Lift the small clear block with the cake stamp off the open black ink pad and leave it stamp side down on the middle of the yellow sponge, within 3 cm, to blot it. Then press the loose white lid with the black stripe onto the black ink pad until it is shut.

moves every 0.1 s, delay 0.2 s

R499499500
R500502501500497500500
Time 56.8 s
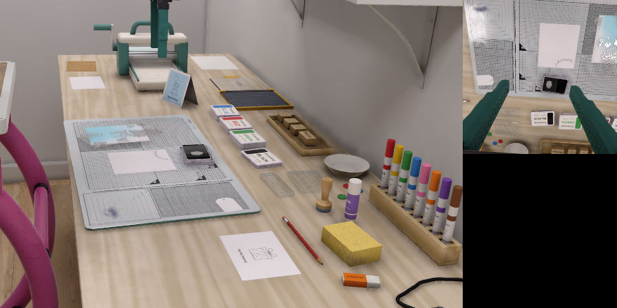C522 R465574562500600500473500596080e417437520

R502506503500493500500
R505510504500489500500
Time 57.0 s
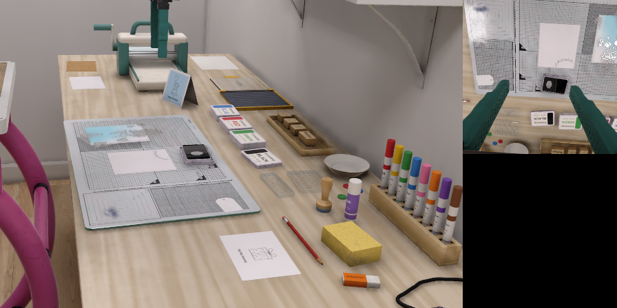C522 R466574562500600500471500596080e417437520

R507514506500485500500
R509516507500482500500
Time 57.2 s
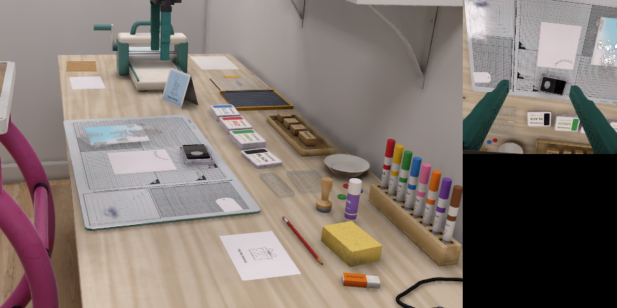C522 R467577563500600500463500593080e420439522

R509518507500481500500
R508518507500481499500
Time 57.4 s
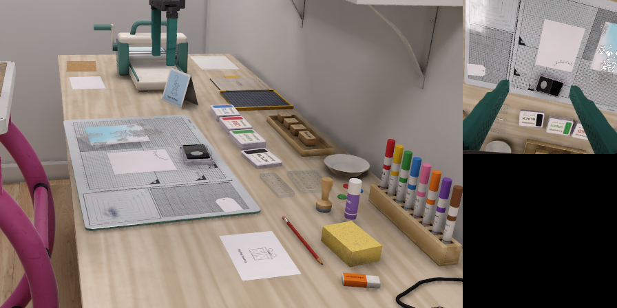C522 R469580565500600500451500587080e424441524

R508517507500481499500
R509517507500481500500
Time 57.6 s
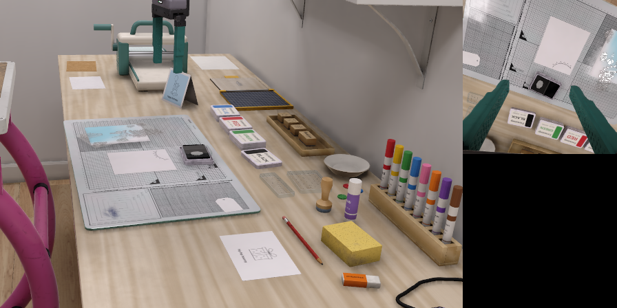C522 R471585567500600500439500579080e428444526

R509518507501482500500
R508517507501482500500
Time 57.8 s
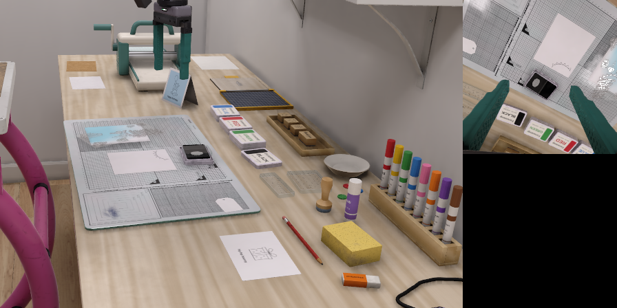C522 R473589568500600499428500569080e432447527

R508517507500481500500
R508517507500481500500
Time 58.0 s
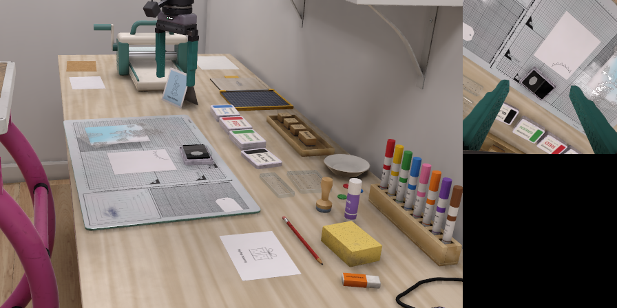C522 R475593570500600500419500559080e437450528

R508518507500482499500
R508518506500482499500
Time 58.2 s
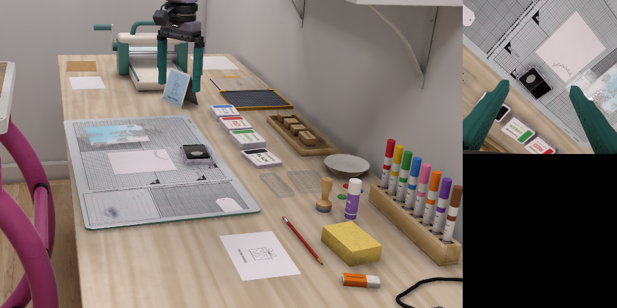C522 R477597571499600500411499546080e441453529

R508518506500481500500
R508517507500481500500
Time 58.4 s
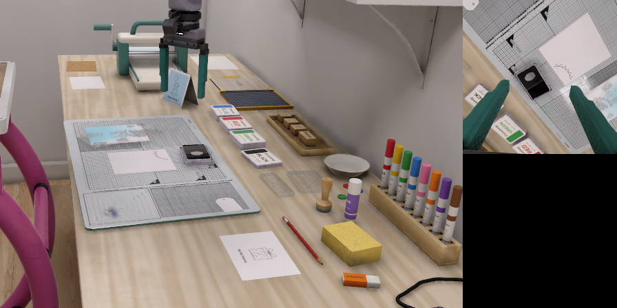C522 R479601573500600500406500533080e444457531

R508518507501482500500
R508518506501482500500
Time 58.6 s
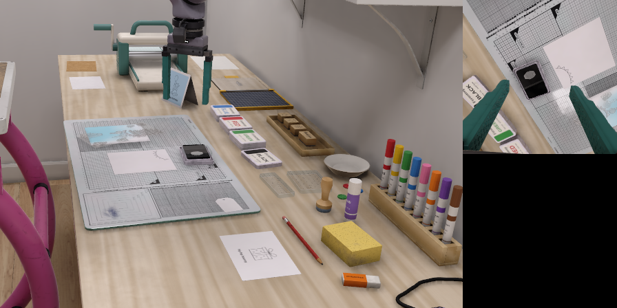C522 R481605574500600499402500519080e448461532

R507518506500481500500
R507517506500481499500
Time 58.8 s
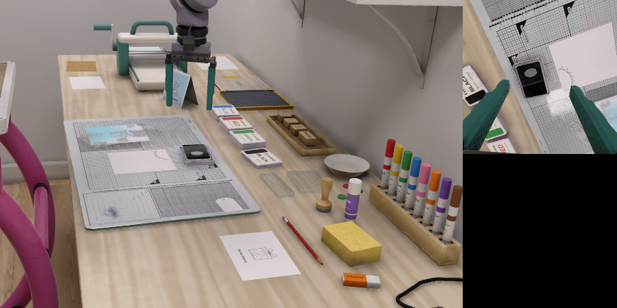C522 R483610576499600500400499505080e452465532

R506517505500482499500
R505515504500485500500
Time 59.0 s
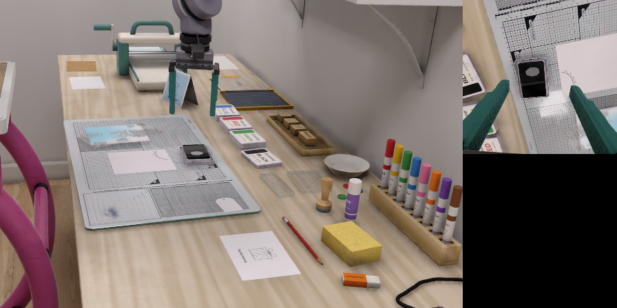C522 R484614577500600500400500490080e455469533

R504511503500489500500
R502506502500494499500
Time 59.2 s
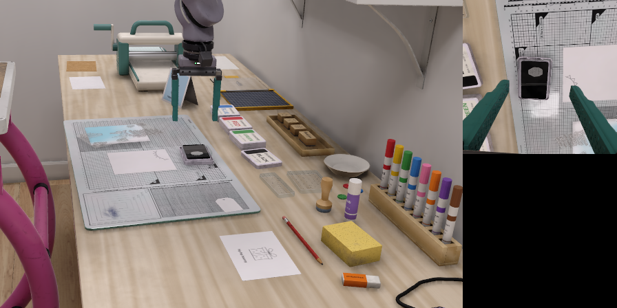C522 R486618578500600500402499478080e458472534

hold
hold
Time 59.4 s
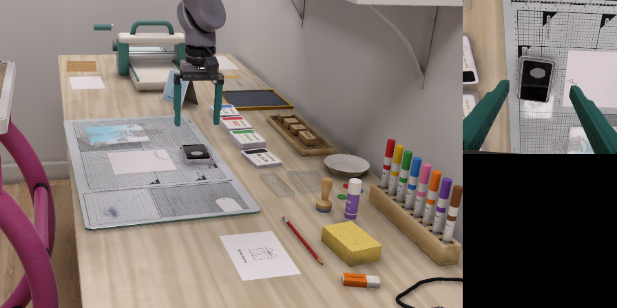C522 R487619579500600500404500473080e459474534

R500498500501500500500
hold
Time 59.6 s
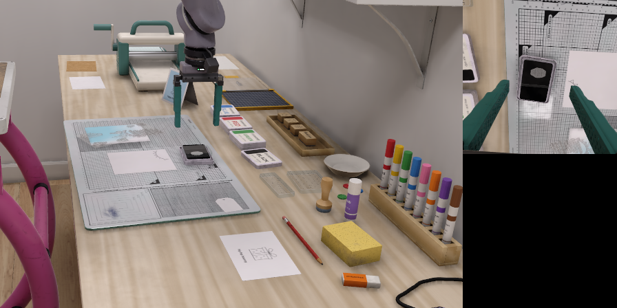C522 R486620579500600500404500473080e459474535

R499502500500500500500
R499513501
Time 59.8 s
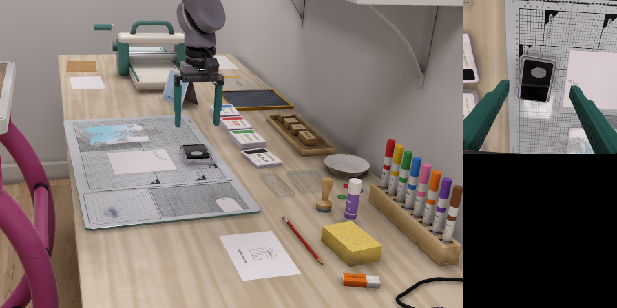C522 R487619579500600500404500473080e459474534

R501524501
R501530501
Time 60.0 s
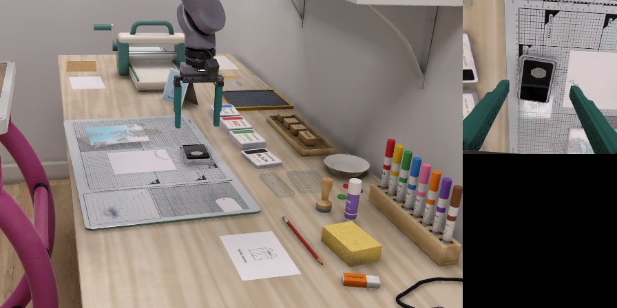C522 R487622579500600500404500473080e460476535

R500531501500499500500
R499525500
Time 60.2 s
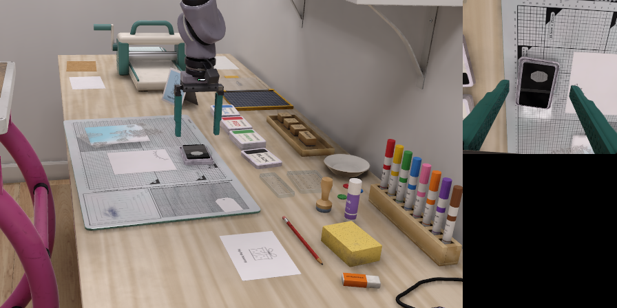C522 R487629579500600500404500473080e462481538

R499516500
R499506500
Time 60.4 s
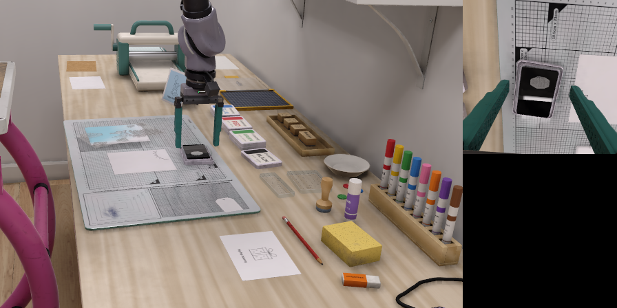C522 R487635579499600500404499472080e464486540

hold
hold
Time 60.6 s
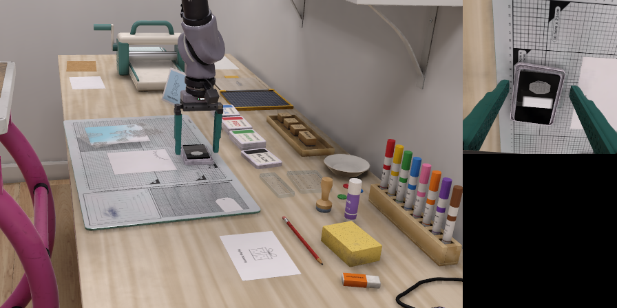C522 R487637579500600500404500472080e464487541

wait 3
R499498500
hold
hold
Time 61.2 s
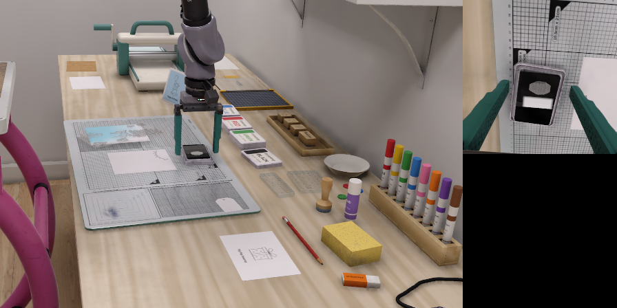C522 R487637579500600500404500472080e464487541

R499498500500500500476
hold
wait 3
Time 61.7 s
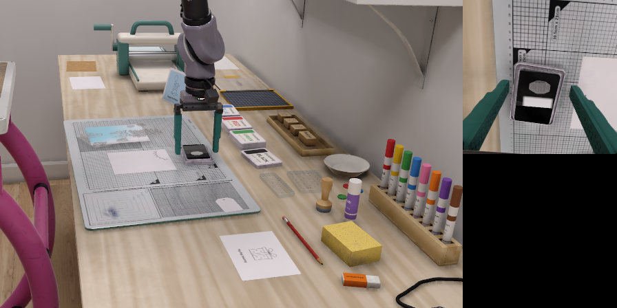C522 R487637579500600500404500472080e464487541

hold
hold
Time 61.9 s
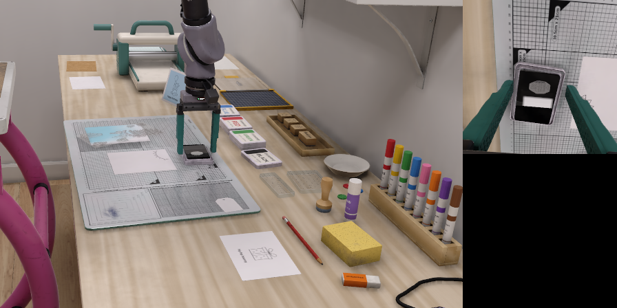C522 R487637579500600500404500472063e464487541

hold
R499487499500500500490
R501475497
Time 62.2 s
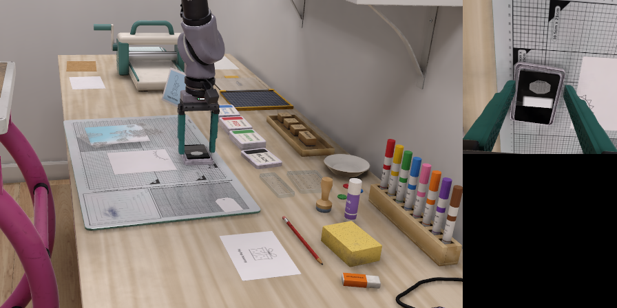C522 R487637579500600500404500472063e464487541

R509468487
R517470475
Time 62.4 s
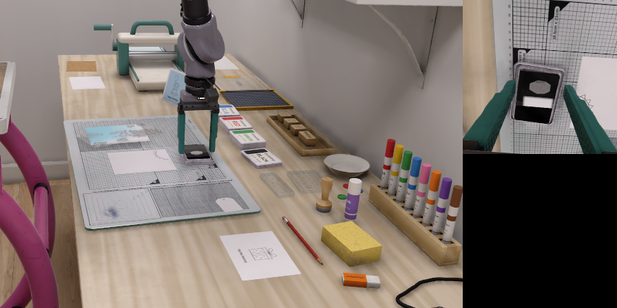C522 R487633579500600500404500472063e463483538

R524480464
R528492459
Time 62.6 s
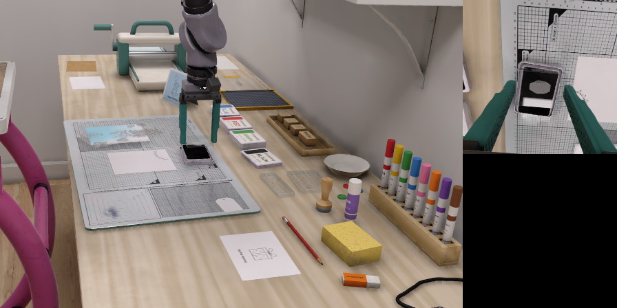C522 R490626575500600500404500472063e464478532

R530498457
R530499457
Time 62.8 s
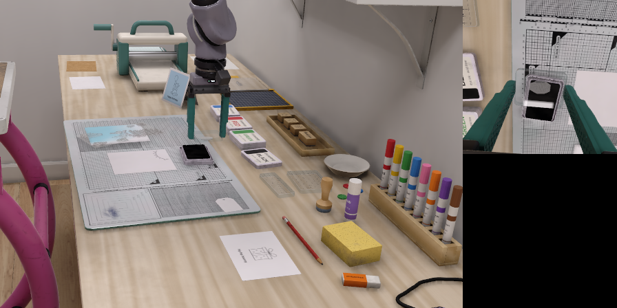C522 R496623567500600500404500472063e466477524

R531499457
R531499456
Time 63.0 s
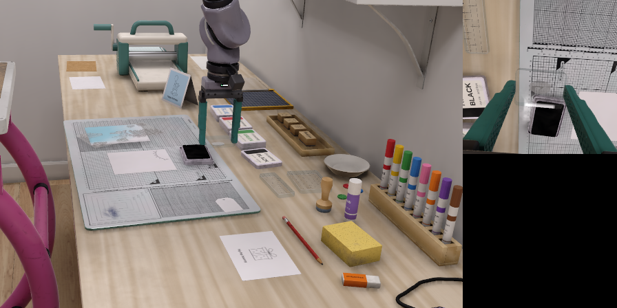C522 R503623558499600500404499472063e470478517

R530499456
R530499457500500499500
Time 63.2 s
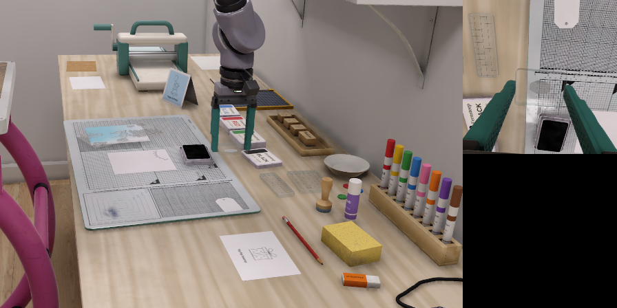C522 R510623548499600500404499472063e472479509

R531499458
R532499458
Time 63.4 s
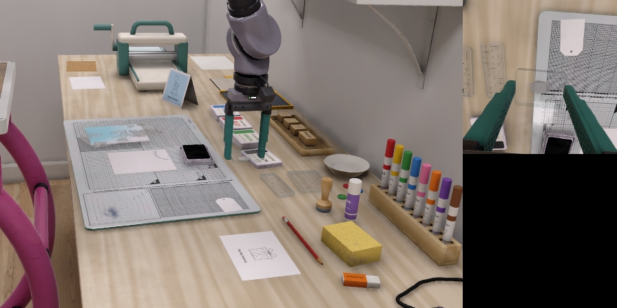C522 R517623538499600500404499472063e475480501

R532499458
R532498459
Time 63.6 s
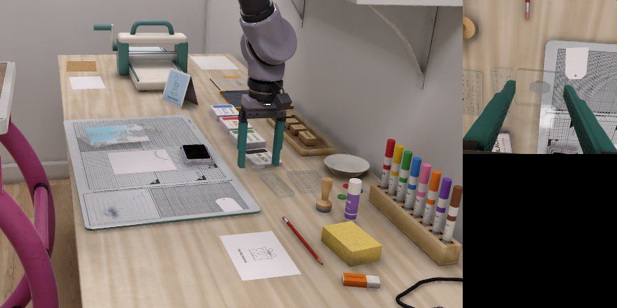C522 R524623529500600500404500472063e476482494

R533498459
R534499460
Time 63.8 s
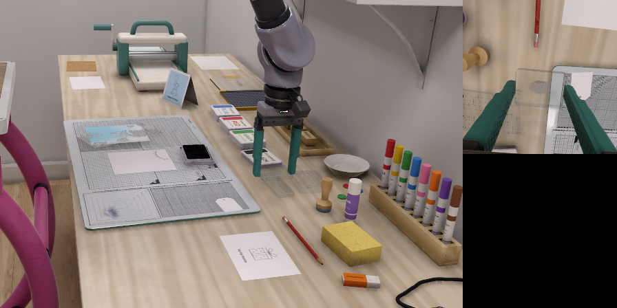C522 R531624520500600500404500472063e478485488

R536500462
R536500464
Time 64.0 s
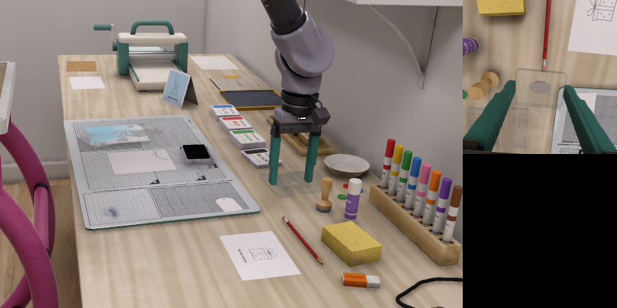C522 R539624511500600500404500472063e480489482

R534502464
R531504465
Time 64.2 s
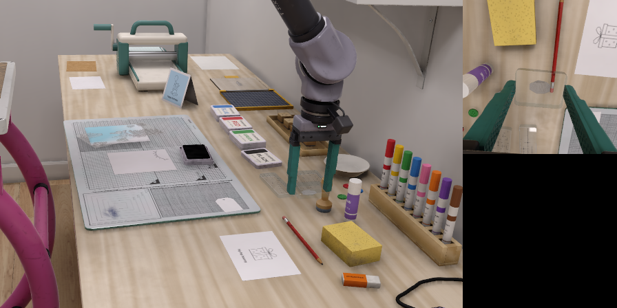C522 R547624502500600500404500472063e482494477

R524505472
R516503481
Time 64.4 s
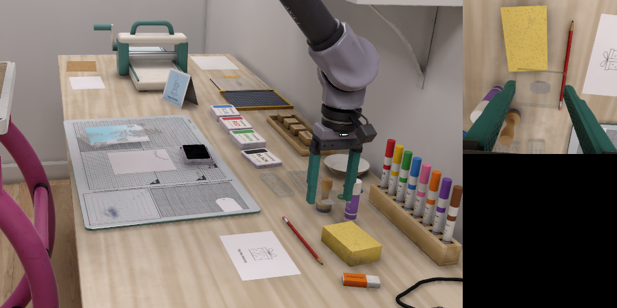C522 R555625494500600500404500472063e483500474

R508500491
R502499497
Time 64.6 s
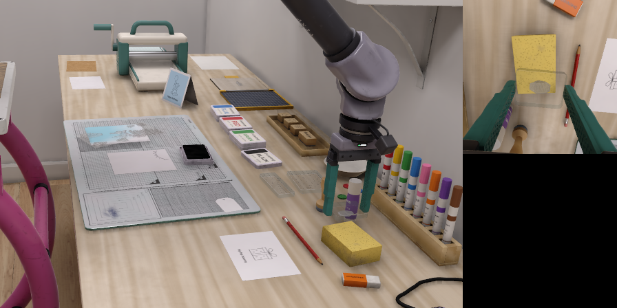C522 R560626489500600500404500472063e484504472

hold
hold
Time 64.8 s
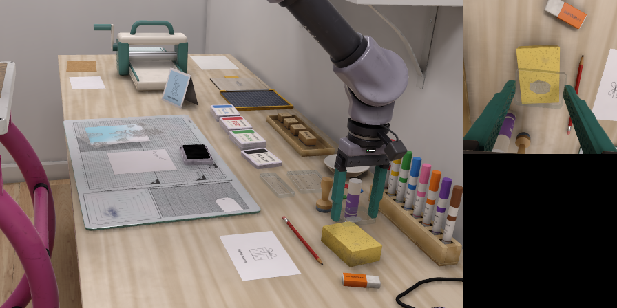C522 R561627487500600500404500472063e485505472

hold
hold
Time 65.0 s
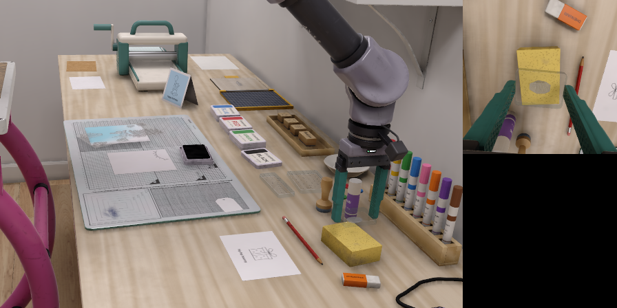C522 R561627487500600500404500472063e485505472

R498497502
R498497503
hold
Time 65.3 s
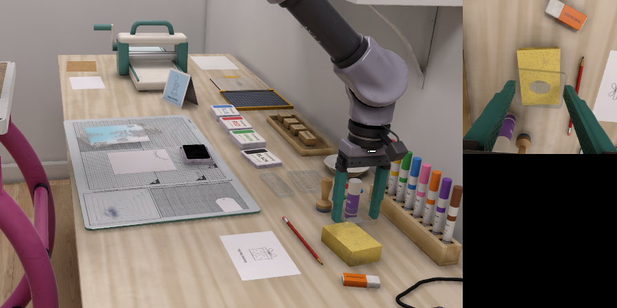C522 R561627487500600500404500472063e484505472

hold
hold
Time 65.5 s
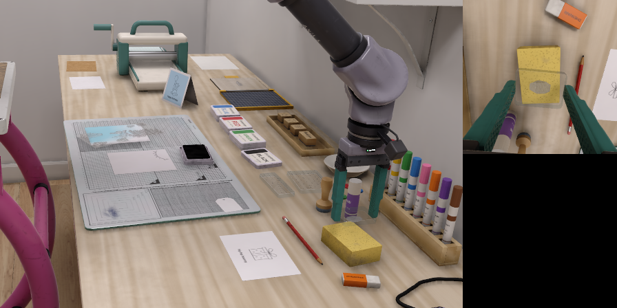C522 R561627487500600500404500472063e484505472

R499505500
R499512500
R499514500
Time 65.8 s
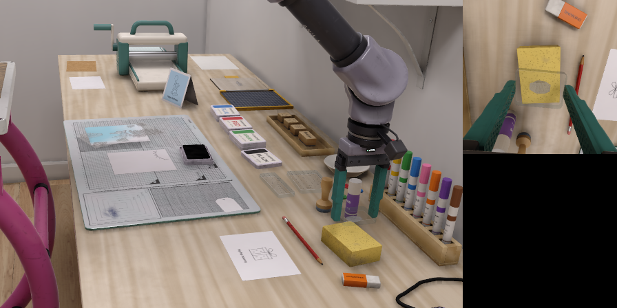C522 R561628487500600500404500472063e485505472

R499512500
R499509500
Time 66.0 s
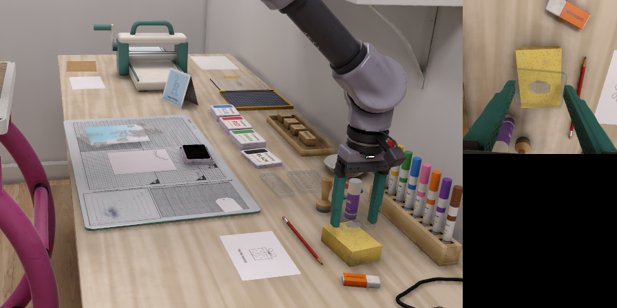C522 R561631487500600500404500472063e485508472

R499506501
R499502501
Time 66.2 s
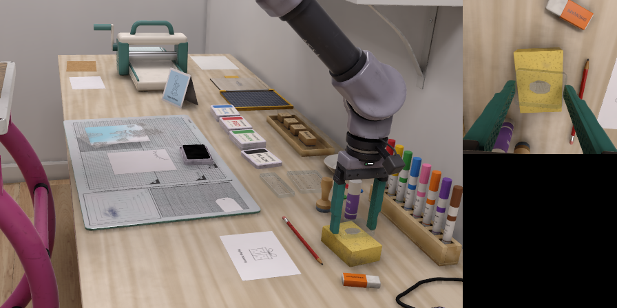C522 R561634487500600500404500472063e486510472

R499499501
hold
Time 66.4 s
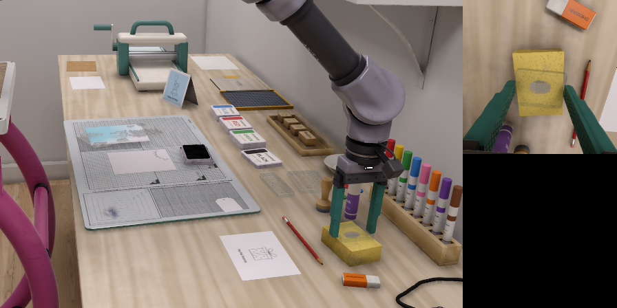C522 R561635487500600500404500472063e486511472

hold
hold
R499499501500500500517
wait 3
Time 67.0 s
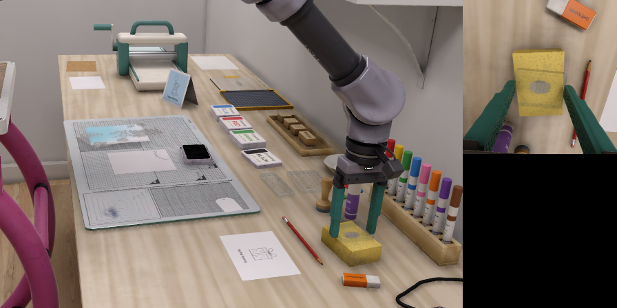C522 R561635487500600500404500472064e486511472

hold
hold
